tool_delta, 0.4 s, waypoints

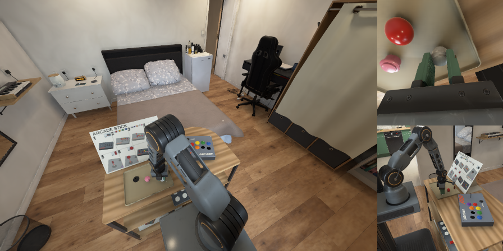R -170 780 370, 0 100 -1, 100 0 3, 24. Base. Camera 817, 0 67 74, 100 0 0

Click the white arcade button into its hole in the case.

R501502496500500500476 B500500500
